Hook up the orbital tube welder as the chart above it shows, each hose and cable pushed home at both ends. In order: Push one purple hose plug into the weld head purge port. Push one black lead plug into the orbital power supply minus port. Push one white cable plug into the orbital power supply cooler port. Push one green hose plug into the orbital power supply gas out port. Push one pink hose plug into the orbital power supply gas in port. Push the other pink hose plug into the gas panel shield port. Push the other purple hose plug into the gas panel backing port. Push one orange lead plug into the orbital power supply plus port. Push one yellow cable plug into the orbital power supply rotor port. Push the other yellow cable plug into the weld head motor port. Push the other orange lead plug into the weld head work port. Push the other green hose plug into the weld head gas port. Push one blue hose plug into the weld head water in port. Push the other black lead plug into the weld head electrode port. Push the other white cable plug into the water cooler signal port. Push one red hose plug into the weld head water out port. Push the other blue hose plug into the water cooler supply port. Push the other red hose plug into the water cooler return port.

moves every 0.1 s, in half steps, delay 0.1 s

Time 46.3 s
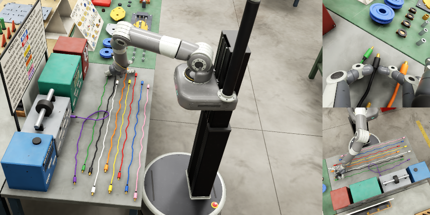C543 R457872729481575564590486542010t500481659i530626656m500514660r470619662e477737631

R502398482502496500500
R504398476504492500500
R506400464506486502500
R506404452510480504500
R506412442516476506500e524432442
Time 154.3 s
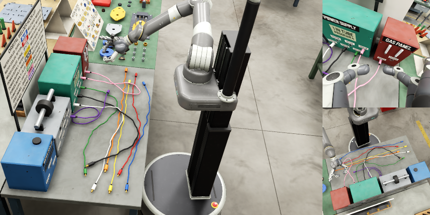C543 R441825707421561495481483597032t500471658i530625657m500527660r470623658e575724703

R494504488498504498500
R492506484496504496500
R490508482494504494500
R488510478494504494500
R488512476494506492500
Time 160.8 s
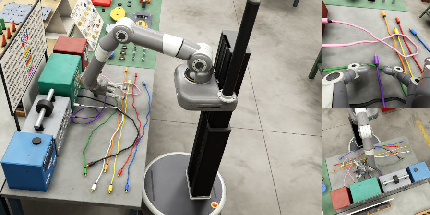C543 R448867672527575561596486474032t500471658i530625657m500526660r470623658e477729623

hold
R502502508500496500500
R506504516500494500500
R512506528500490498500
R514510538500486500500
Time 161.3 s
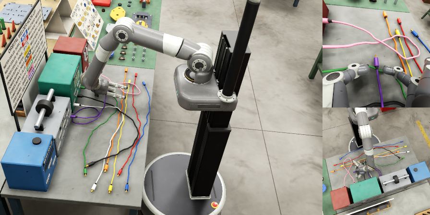C543 R449867674525575562596486477032t500471658i530625657m500526660r470623658e477728624

R514516538500486500500
R512520530500488500500
R508524514
R502524498
R498516486
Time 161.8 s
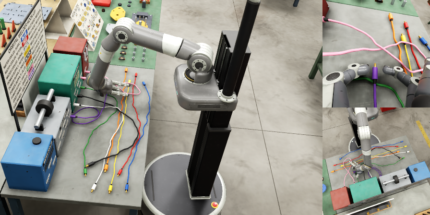C543 R451873682520575564598486487032t500471658i530625657m500526660r470623658e477730626

R498508480
R496504476
R498504478r500502497
R498504484r500503497
R498504488r500504496
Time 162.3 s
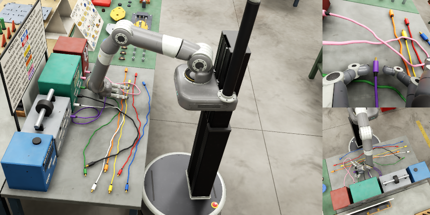C543 R451874678519574564598486487031t500472657i530625657m500526660r470623659e476732623

R500504490498500500500t500499501r500504496
R500504494r500505495
R500504496500500500500r500505494
Rt500498501r500506494
Rt500503501m500496500r500503497
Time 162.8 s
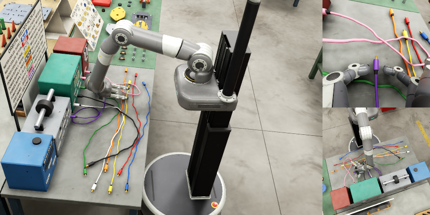C543 R451874677519575564598486487031t500472657i530625657m500526660r470624658e476732623

Rt500504500m500495500r500501499
R500506494
Rt500504500m500495500
Rm500495500
Rm500495500r500501499
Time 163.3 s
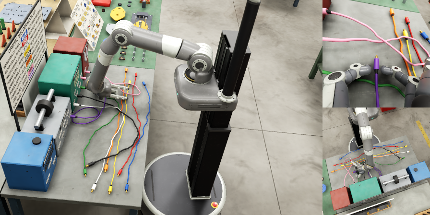C543 R450874676519575564598486487021t500476657i530625657m500521660r470624658e476732623

Rt500503500m500495500
Rt500503500m500495500
Rt500504500m500495500
Rt500504500m500495500
Rt500499500m500499500
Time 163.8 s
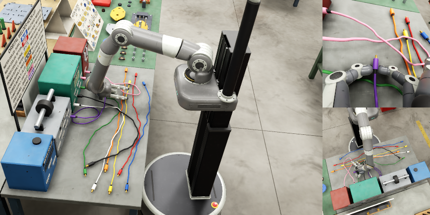C543 R450874676519575564598486488011t500479657i530625657m500514660r470624658e476732623

Rt500506497i500496503m500489494r500499501
Rt500513493i500493506m500479487r500496504
Rt500518491i500493506m500474482r500492507
Rt500517491i500492506m500474482r500490508
Rt500517491i500492506r500491507
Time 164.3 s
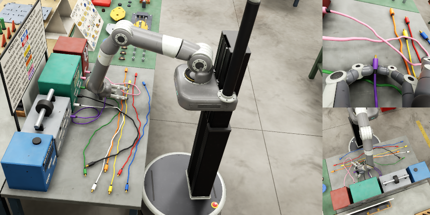C543 R451874676519575564598485487008t500481657i530618662m500512660r470622659e476732623

Ri500492506r500491507
Ri500492505m500473481
Rt500517490i500492505
Ri500492505
Ri500492505
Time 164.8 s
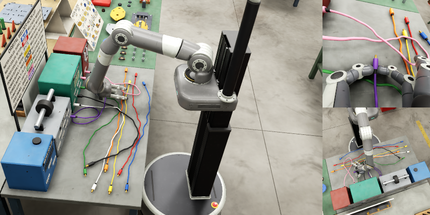C543 R451874676520575563598485487007t500481657i530606671m500512660r470620661e476732623

Ri500492504
hold
Ri500509494r500506494
Ri500516490
Ri500516490
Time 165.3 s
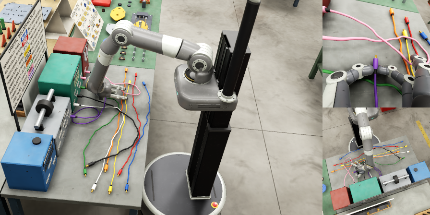C543 R451874676520575563598485487007t500482657i530603672m500512660r470622659e476732623

Ri500515489m500472481
Ri500512491
Ri500509493
Ri500506496
Ri500504497
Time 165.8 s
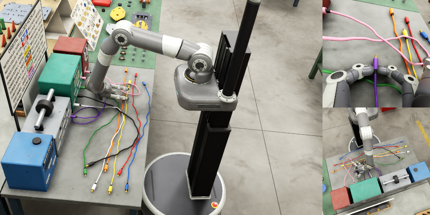C543 R451874676519575564598486487007t500482657i530624657m500513660r470626655e476732622

hold
hold
R502490500
R508478498500502500500
R524466494500512500500e510464512
R540460490500520500500e512460514
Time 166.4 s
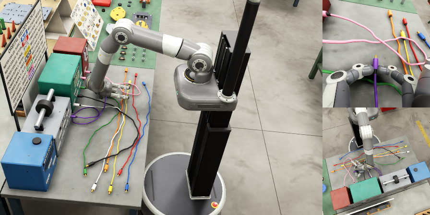C543 R452871676520575563598486485007t500482657i530626656m500512660r470626655e476729622

R554464494500522498500e512460508
R562474492500522498500
R566482492500520498500
R570488494500518498500
R570492498500516500500
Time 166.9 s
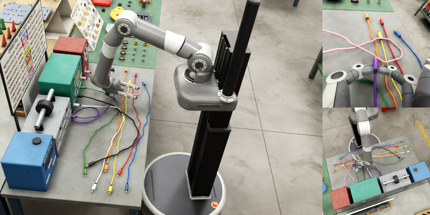C543 R468863673532575558593486467007t500482657i530626656m500512660r470626655e479720624

R568494500500514500500
R568494500500510498500
R570496502500508498500
R570498508
R570498512
